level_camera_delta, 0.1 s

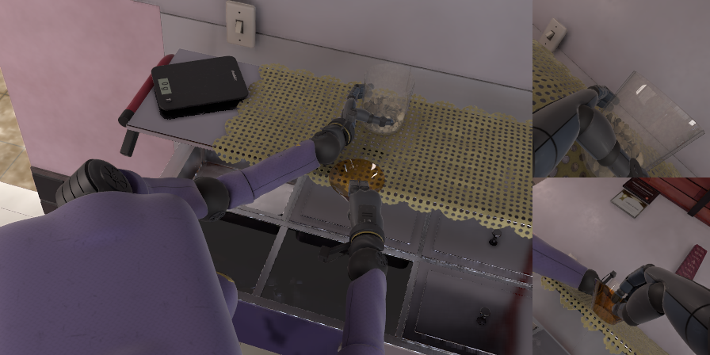R 201 1092 976, 7 64 76, 6 -77 64, 0, tips 17 36 105, 26 49 106, 7 49 106. L 285 1114 1292, 95 11 31, 31 0 -95, 83, tips 17 19 100, 26 -98 102, 7 -98 102. Camera 2379, 1 73 69, 100 -2 0

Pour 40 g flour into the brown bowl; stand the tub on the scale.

R500499500500500500501t503519491i500488495m500486491 L500500500t500492503i500507502m500503501
